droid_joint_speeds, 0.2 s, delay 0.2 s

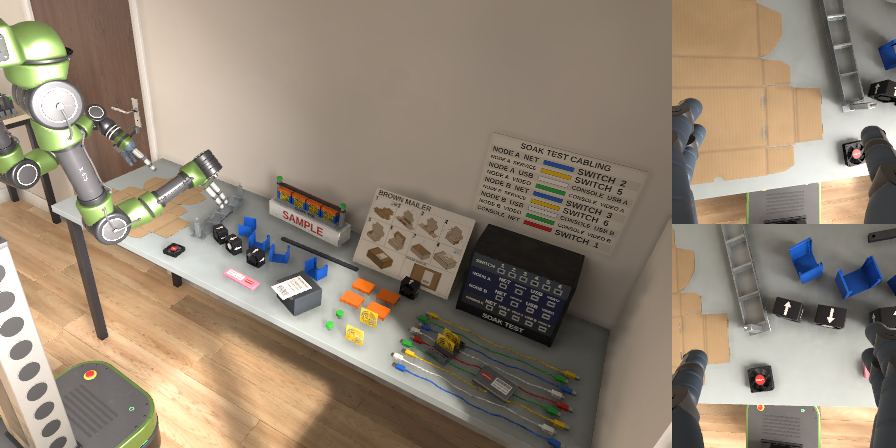R joints 10 5 105 53 -93 80, 571 -187 257, 43 18 -89, 8 -98 -16, 126, tips 0 -75 146, 12 74 147, -12 74 147. L joints 10 5 105 54 -93 80, 571 174 258, 43 -17 -89, -7 -99 15, 126, tips 0 75 145, 12 -74 147, -12 -74 147. Torso joints 793. Base. Camera -478 -1377 1143, 72 44 -54, 56 -83 7

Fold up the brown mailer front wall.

[0.04, 0.00, -0.01, 0.03, -0.02, -0.03, 0.00, 0.000, 0.000, 0.000, 0.000, 0.000, 0.000, 0.000, 0.000, 0.000, -0.04, -0.01, 0.03, -0.03, 0.02, 0.03, 0.00, 0.000, 0.000, 0.000, 0.000, 0.000, 0.000, 0.000, 0.000, 0.000, 0.000, 0.034, 0.248, 0.05]
